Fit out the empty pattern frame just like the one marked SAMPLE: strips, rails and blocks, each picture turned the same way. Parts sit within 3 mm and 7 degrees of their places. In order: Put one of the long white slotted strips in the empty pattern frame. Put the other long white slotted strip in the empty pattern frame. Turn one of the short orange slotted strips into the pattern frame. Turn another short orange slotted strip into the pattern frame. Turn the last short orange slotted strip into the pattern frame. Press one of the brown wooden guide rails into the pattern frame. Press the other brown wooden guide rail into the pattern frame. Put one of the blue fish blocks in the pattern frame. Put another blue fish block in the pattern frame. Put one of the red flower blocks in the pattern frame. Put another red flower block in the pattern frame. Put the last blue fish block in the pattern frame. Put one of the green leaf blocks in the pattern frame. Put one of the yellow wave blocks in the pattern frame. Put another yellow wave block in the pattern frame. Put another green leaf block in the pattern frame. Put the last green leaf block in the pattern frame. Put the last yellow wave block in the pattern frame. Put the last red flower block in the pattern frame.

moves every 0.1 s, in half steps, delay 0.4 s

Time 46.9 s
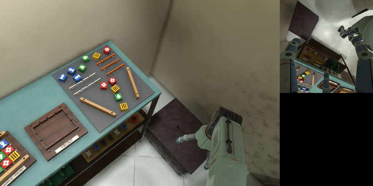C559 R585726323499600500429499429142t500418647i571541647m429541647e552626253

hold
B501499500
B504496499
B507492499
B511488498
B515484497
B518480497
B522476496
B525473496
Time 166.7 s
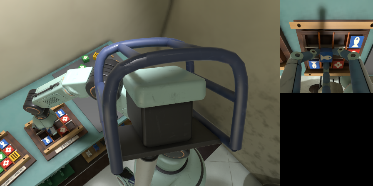C559 R429771356501600500598499520035t500473646i522512646m479512645e493651346

R500512500t500502499i498498499m501499499
R500510500t500499500i501501500m499501500
Rt500497500i503502500m497502500
Rt500497500
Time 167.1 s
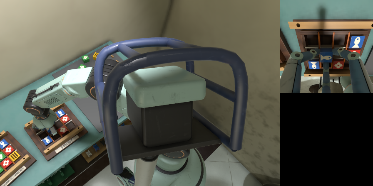C559 R429773356501600500598499520036t500473646i523513646m479512646e492652346

R500496500m498501500
R499480502t500500499
R502462507t500500501i502501500m498502500
R510456533500490500500t500499501m497502501
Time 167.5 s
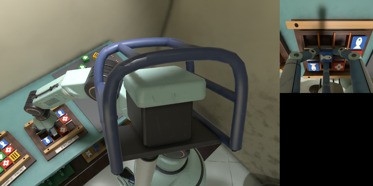C559 R429773356500600501598499520041t500470646i524514646m476513646e492652347

R518460566500480500500i502501501
R521476591500474500500t500499500
R526492605500470500500i501501500m499501500
R529500610501468498500
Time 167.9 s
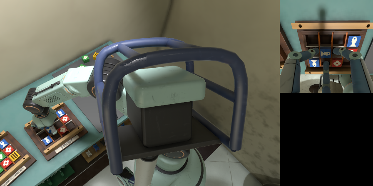C559 R430767359500600501597500523045t500469646i526515646m474515646e495649347

R528500612501468498500
R528500612500466500500
R530500613500466500500
R530500613501466498500
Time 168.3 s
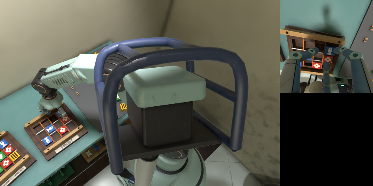C559 R435763380500600500590500544048t500468646i527516646m473516646e500648356

R530500613503466500500
R528500612503468500500
R529502610501468498500
R528500612500468500500
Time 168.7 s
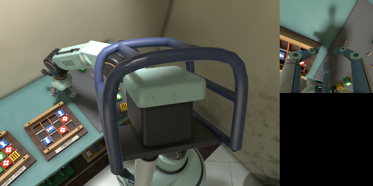C559 R443763408500600500574500567048t500468646i528516646m472516646e502651367

R528502609502468501500
R527508603503470500500
R523516588501474498500
R514528558500482500500
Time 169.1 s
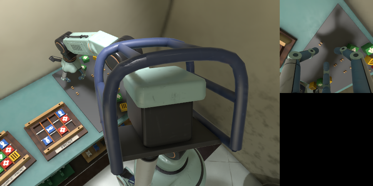C559 R449763429500600499558501581048t500468646i528516646m472516646e505658379

R507534530502490501500
R503524510
hold
hold
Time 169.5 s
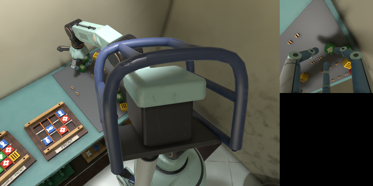C559 R454768448500600499541501591048t500468646i528516646m472516646e506668389

hold
R498512499t500496500i503502500m497502500
R497522498
R500526497500502500500
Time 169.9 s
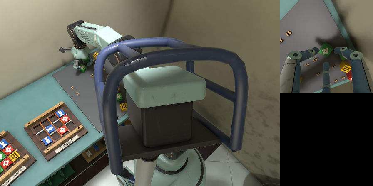C559 R454770449500600500540500592048t500468646i528516646m472516646e505669390

R498526499i501500500
R500520500
R500512500
R500506500
